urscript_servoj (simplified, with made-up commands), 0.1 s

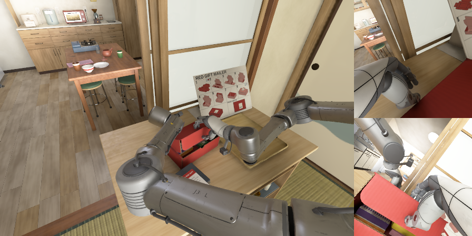R joints 57 27 -87 109 -17 -89 100, 628 42 142, 59 5 -81, 81 7 59, 40, tips 14 23 134, 26 79 135, 7 79 135, -11 44 71. L joints 61 40 -71 78 58 -38 53, 788 112 64, -6 -33 -94, -98 20 -1, 19, tips 16 -33 134, 26 -69 136, 7 -68 135, -11 -43 71. Torso joints 705. Base. Camera 195 460 667, 67 -44 -60, -54 -84 1
right: servoj([1.0013, 0.4691, -1.5202, 1.9047, -0.2914, -1.5481, 1.7439])
right: rq_move(157)
right: set_thumb([0.014, 0.023, 0.134])
right: set_index([0.026, 0.079, 0.135])
right: set_middle([0.007, 0.079, 0.135])
right: set_ring([-0.011, 0.044, 0.071])
left: servoj([1.0569, 0.6949, -1.2316, 1.3641, 1.0046, -0.6639, 0.9302])
left: rq_move(209)
left: set_thumb([0.016, -0.033, 0.134])
left: set_index([0.026, -0.069, 0.136])
left: set_middle([0.007, -0.068, 0.135])
left: set_ring([-0.011, -0.043, 0.071])
set_torso([0.705])
set_base([0.000, 0.000, 0.0000])

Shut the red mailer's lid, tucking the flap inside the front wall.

right: servoj([0.9666, 0.4558, -1.5895, 1.8461, -0.4557, -1.5508, 1.8175])
right: rq_move(159)
right: set_index([0.025, 0.079, 0.135])
right: set_middle([0.006, 0.079, 0.135])
left: servoj([1.0539, 0.6948, -1.2311, 1.3679, 0.9967, -0.6641, 0.9372])
left: rq_move(193)
left: set_thumb([0.015, -0.026, 0.135])
set_base([0.000, 0.000, 0.0002])
